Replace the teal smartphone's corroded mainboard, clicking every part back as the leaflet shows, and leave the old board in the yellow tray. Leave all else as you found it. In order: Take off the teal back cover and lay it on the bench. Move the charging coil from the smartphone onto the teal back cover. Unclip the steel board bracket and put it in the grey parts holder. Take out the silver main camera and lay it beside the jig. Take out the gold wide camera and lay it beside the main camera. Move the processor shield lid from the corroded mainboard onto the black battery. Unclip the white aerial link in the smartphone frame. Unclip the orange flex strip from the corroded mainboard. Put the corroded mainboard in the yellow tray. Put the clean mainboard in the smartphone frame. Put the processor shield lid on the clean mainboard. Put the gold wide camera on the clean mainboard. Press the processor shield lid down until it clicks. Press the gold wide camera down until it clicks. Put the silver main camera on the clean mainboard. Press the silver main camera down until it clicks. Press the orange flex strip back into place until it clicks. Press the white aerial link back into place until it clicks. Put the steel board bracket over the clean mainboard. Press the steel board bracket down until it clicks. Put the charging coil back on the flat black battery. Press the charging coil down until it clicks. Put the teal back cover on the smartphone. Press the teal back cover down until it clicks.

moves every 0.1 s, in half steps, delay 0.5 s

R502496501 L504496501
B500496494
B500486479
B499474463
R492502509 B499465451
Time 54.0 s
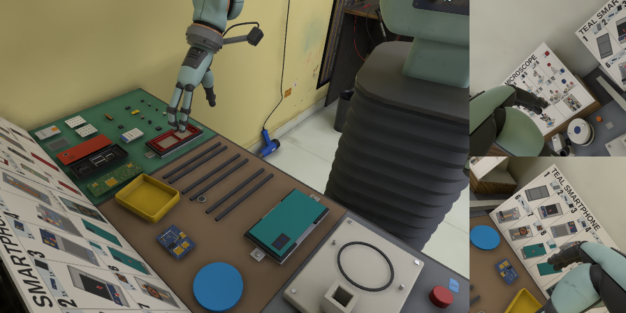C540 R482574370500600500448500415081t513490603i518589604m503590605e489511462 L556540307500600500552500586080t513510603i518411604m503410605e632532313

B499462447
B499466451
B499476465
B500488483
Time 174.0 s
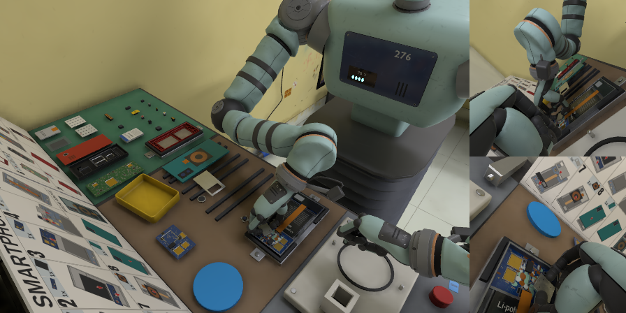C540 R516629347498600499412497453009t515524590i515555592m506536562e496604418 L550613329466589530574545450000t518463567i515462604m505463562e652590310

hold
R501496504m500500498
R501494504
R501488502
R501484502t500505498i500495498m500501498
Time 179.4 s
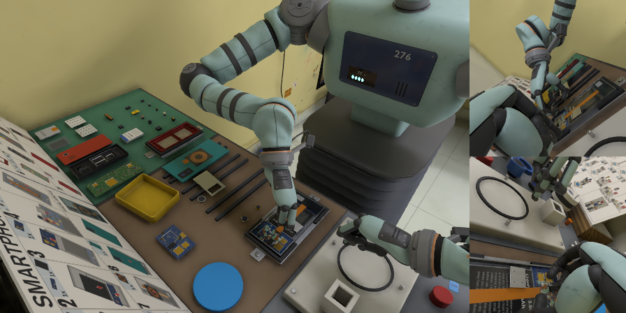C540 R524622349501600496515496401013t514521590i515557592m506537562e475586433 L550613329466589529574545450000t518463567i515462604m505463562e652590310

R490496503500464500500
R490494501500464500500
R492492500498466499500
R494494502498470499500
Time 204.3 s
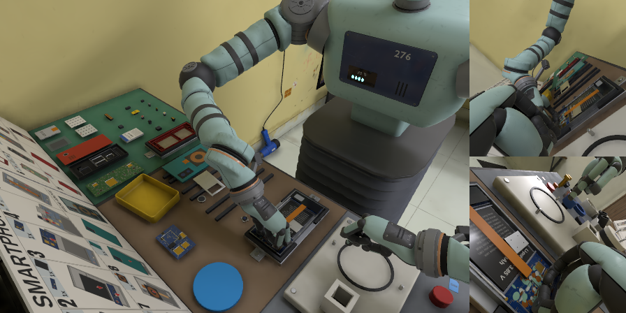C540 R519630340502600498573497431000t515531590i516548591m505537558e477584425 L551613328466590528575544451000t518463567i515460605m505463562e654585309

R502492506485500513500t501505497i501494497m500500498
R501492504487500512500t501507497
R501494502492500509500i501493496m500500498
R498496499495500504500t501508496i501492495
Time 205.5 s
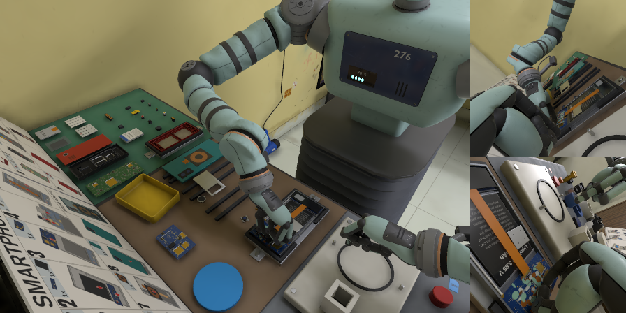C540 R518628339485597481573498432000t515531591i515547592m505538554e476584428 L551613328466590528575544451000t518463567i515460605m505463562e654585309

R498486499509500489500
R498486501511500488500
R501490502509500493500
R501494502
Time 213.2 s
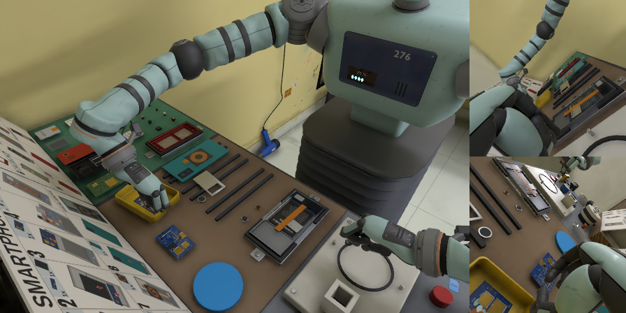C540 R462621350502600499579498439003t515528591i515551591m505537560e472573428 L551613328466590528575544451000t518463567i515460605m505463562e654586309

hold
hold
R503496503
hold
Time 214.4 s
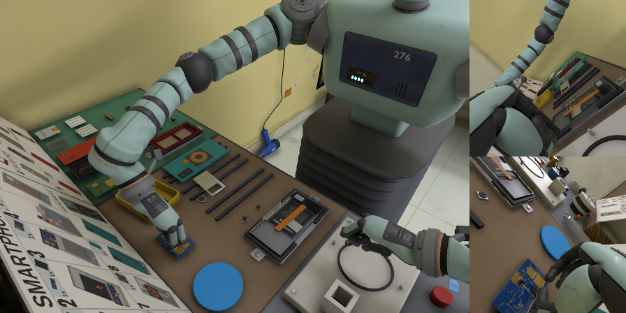C540 R469627338502600498574497433003t515528591i515551591m505537562e476576420 L551613328466590528575544451000t518463567i515460605m505463562e654585309

hold
R501498504i500500501
hold
Rt500502500i500498501
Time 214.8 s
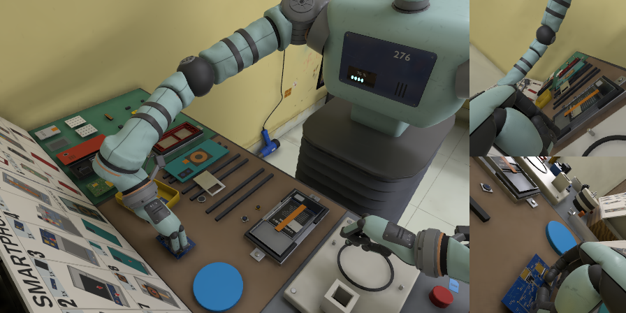C540 R470631339502600498574497432003t515528591i515551591m505537562e477578420 L551613328466590528575544451000t518463567i515460605m505463562e654585309

Rt499504500i500496500
Ri500495500
Rt500504500i501495500
Rt500499500i500499500
Rt501502498i501498498
Rt501503498i501497498m500500498
Ri501496498m500500497
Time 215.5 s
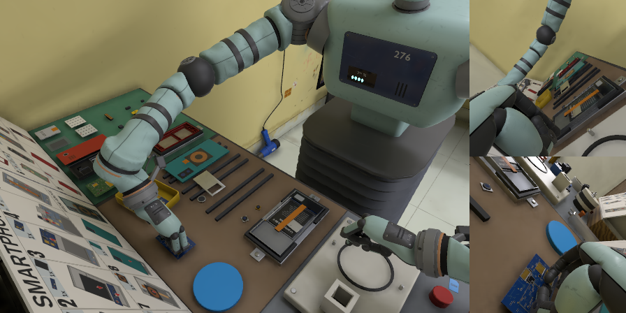C540 R470631339502600498574497432000t515530591i515549591m505537562e477578420 L551613328466590528575544451000t518463567i515460605m505463562e654585309

Ri500496499
Rt500503499m500500497
hold
hold
Rt501504498i501496498m500500499
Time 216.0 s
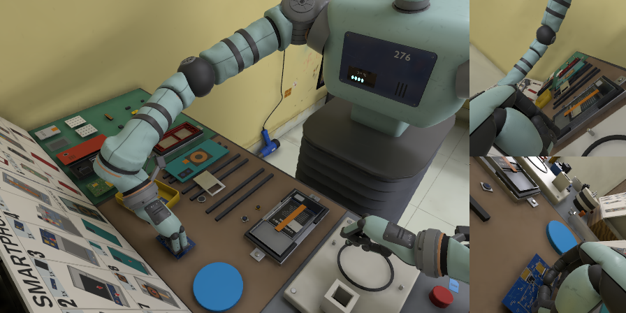C540 R470631339502600498574497432000t515531590i516548591m505537562e477578420 L551613328466590528575544451000t518463567i515460605m505463562e654585309

hold
Rt501506497i501494497m500500498
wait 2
R501490504t501508496i501493496m500500498
R501480504
R501462502
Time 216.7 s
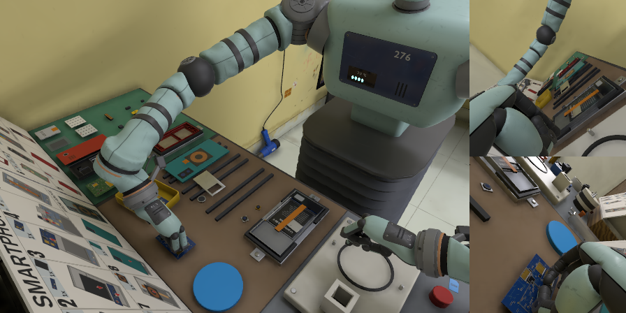C540 R470631339502600498574497432000t515531590i515547591m505537556e477578420 L551613328466590528575544451000t518463567i515460605m505463562e654585309

R503446503m500501498
R512440507
R524442512
R543462519e483482528
R560482527
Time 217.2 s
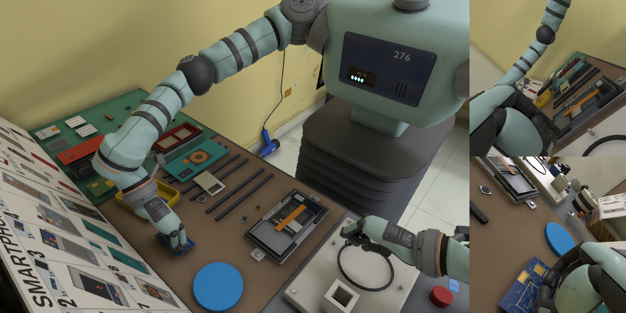C540 R470627339502600498574497432000t515531590i515547591m506537554e476577421 L551613328466590528575544451000t518463567i515460605m505463562e654585309

R568494528
R570498528499502498500
R570498528
R572498525
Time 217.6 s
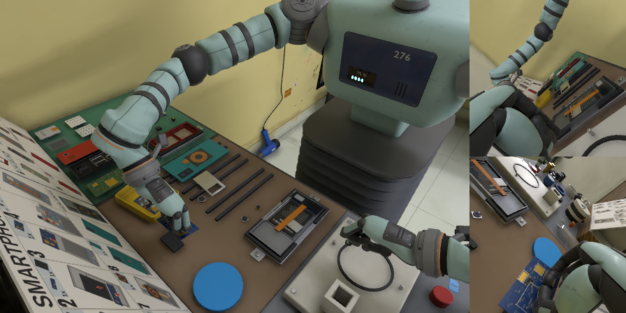C540 R474617340501600498574498432000t515531590i515547591m506538553e473573424 L551613328466590528575544451000t518463567i515460605m505463562e654585309

R574500512
R572500496
R569500478
R565502467
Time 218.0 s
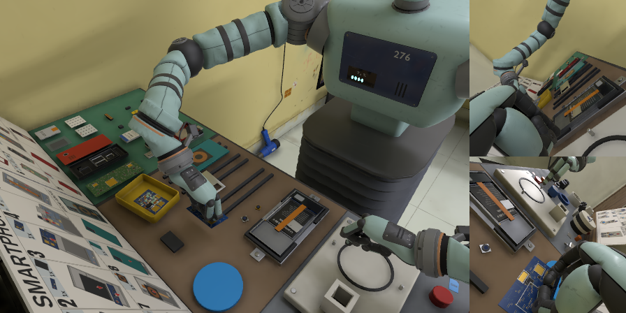C540 R488616346501600498573498431000t515531590i515547591m506538553e470572433 L551613328466590528575544451000t518463567i515460605m505463562e654585309

R560504464
R555508467500500500500
R534522482
R513530494
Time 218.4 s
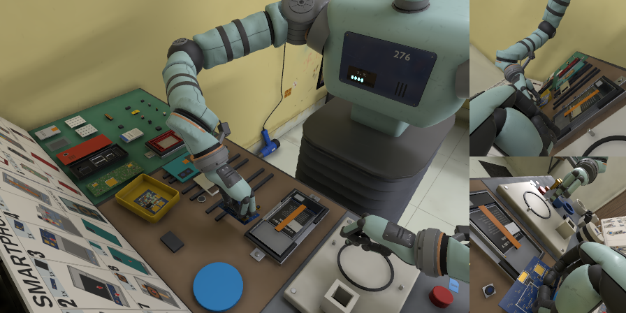C540 R506617345501600498573497431000t515531590i515547591m506538553e471573432 L551613329466590528575544451000t518463567i515460605m505463562e654585309

R502520501
hold
hold
hold
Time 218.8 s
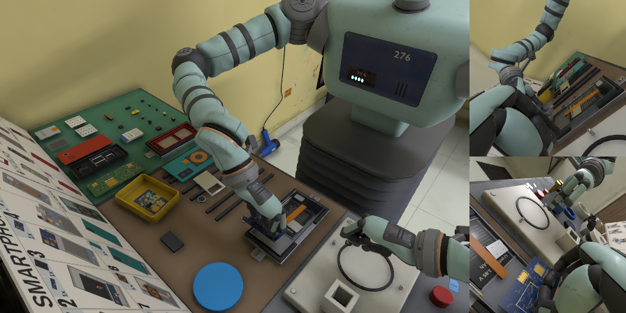C540 R516619339502600499573498432000t515531590i515547591m506538553e474575424 L551613328466590528575544451000t518463567i515460605m505463562e654585309

hold
R501498502
hold
R499496504
hold
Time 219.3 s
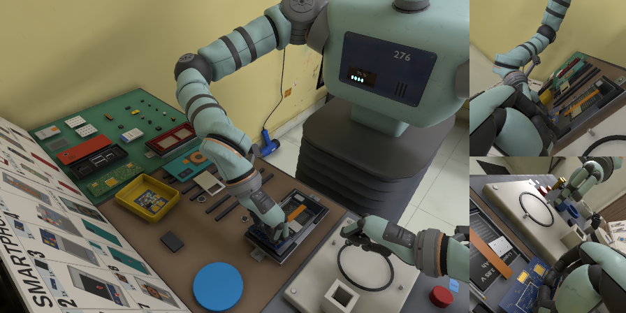C540 R517623338502600498573498431000t515531590i515547591m506538553e475578423 L551613328466590528575544451000t518463567i515460605m505463562e654585309

hold
hold
R502508499502500506500
R504514499503502510500
R504508501502502508500
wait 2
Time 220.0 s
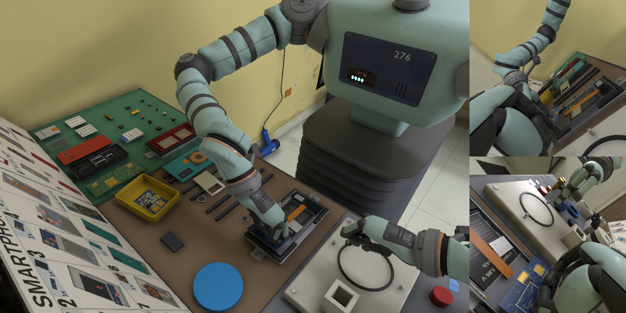C540 R517623339502600498573498431000t515531590i515547591m506538553e475578423 L551613328466590528575544451000t518463567i515460605m505463562e654585309

hold
R501500504
R501502504
R501504504
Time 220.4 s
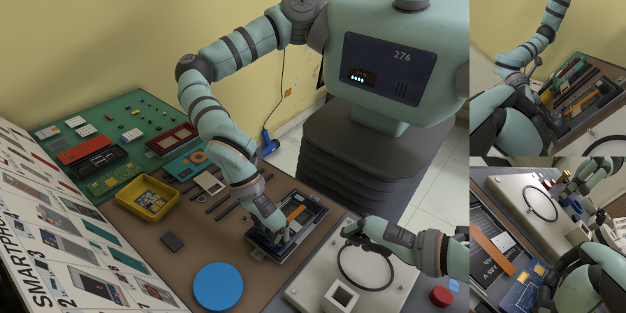C540 R517625338497600500572502431000t515531590i515547591m506538553e476577422 L551613328466590528575544451000t518463567i515460605m505463562e654585309

R501504502
R501504502
R501504502
R501504502
R501502502
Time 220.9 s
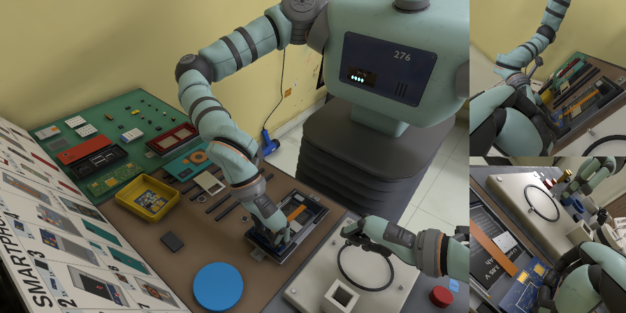C540 R517626338497600500572502431000t515531590i515547591m506538553e476578422 L551613328466590528575544451000t518463567i515460605m505463562e654585309

R501500504
R501500504
R504500505
R504500507
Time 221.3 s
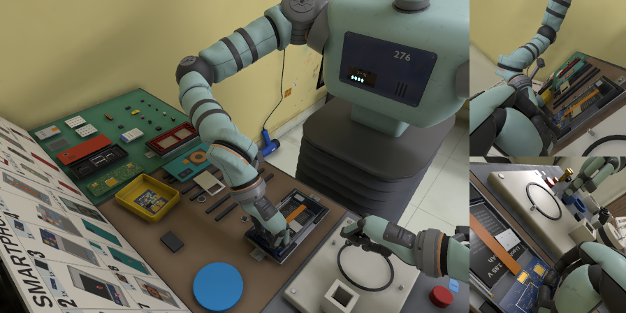C540 R517628338497600500572502431000t515531590i515547591m506538553e477579422 L551613328466590528575544451000t518463567i515460605m505463562e654585309

R507500509
R507500510
R507500510
R507500509
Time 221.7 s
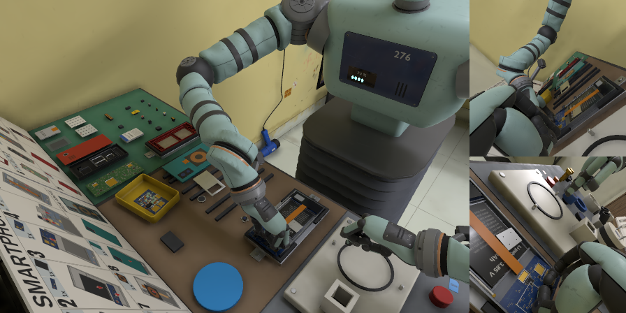C540 R517628338497600500572502431000t515531590i515547591m506538553e477579422 L551613328466590528575544451000t518463567i515460605m505463562e654585309

hold
R501502504
hold
R501500502
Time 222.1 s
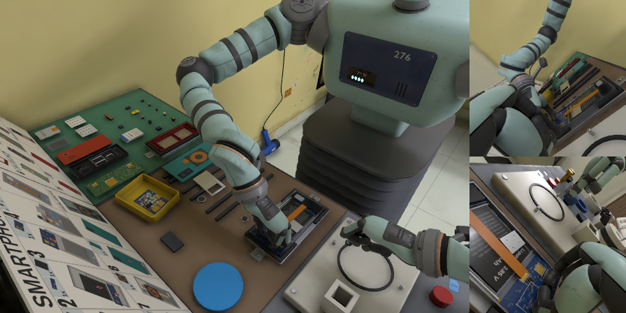C540 R518628340497600500572502431000t515531590i515547591m506538553e476579423 L551613328466590528575544451000t518463567i515460605m505463562e654585309

R501500502
R501502502
hold
hold
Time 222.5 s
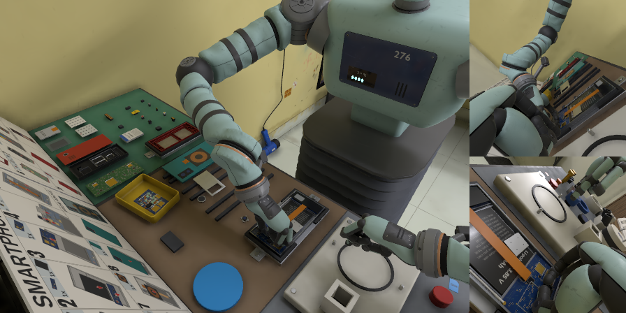C540 R519629340497600500572502431000t515531590i515547591m506538553e476580423 L551613328466590528575544451000t518463567i515460605m505463562e654585309

R501498502
hold
hold
hold
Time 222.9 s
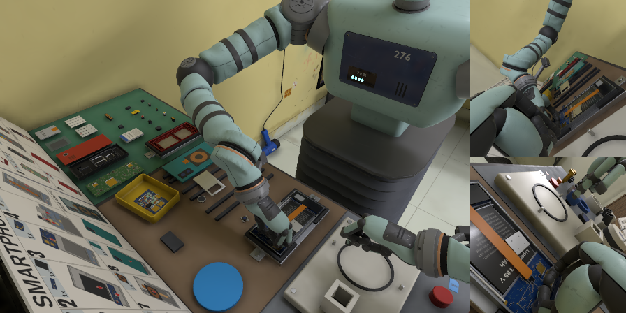C540 R519630340497600500572502431000t515531590i515547591m506538553e476580423 L551613328466590528575544451000t518463567i515460605m505463562e654585309

R501496502
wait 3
Rt500505497i501494497
Rt500502499i500498499
Rt500499500i500501500
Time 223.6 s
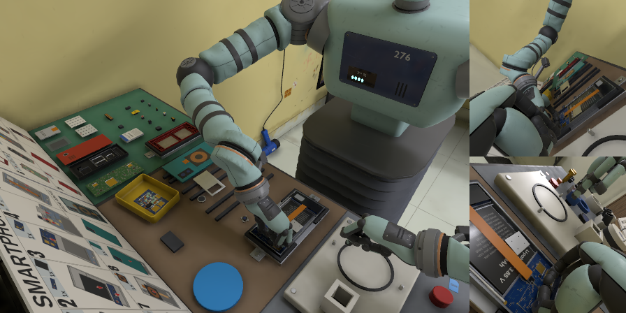C540 R519629340497600500572502431000t515531590i515547591m506538553e476580423 L551613328466590528575544451000t518463567i515460605m505463562e654585309

Rt500498500i500502500
Rt500497500i500503500
Rt500498500m500499503
Rm500500505
Rm500500505
Rm500500505
Rm500500504
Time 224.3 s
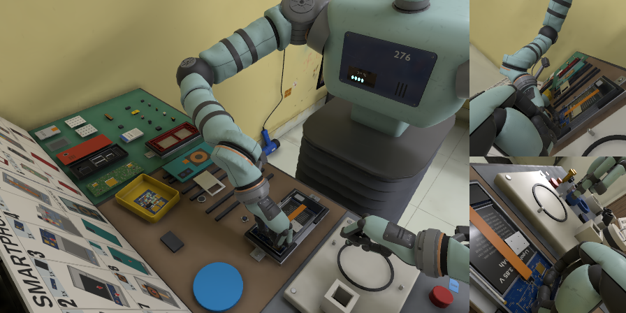C540 R519629340497600500572502431000t515530590i515548591m505538553e476580423 L551613328466590528575544451000t518463567i515460605m505463562e654585309

Rm500499504
Rt500497500i499504500
R501494502t500493500i499507500
R499490504499502498500
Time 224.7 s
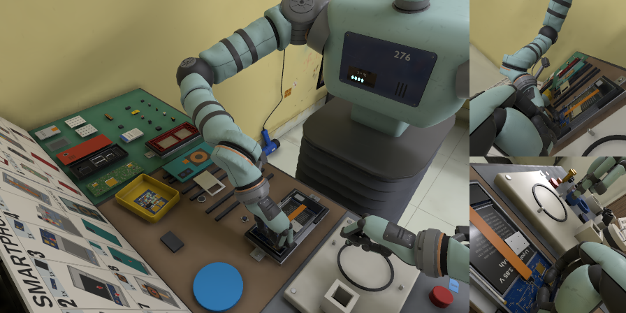C540 R519629340497600500572502431003t515528590i515550591m506537557e476580423 L551613328466590528575544451000t518463567i515460605m505463562e654585309

R500484508499512496500
R501480512497524497500
R500476515494530495500
R503476516496530493500
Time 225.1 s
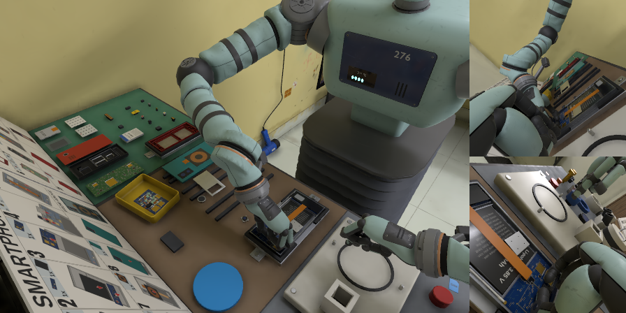C540 R519629340497600500572502431005t515527590i515552591m506536562e476580423 L551613328466590528575544451000t518463567i515460605m505463562e654585309

R503476516496530493500
R499478513496528495500
R500486508
R501494504500504500500
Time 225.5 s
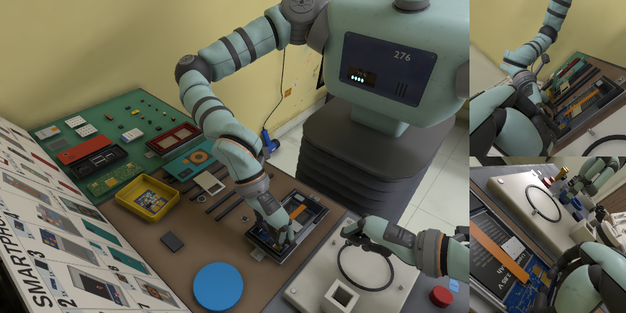C540 R519627341498600499565500424013t515521590i514557591m506536562e475579426 L551613328466590528575544451000t518463567i515460605m505463562e654585309

hold
hold
R506498505500514500500
R510500507500528500500
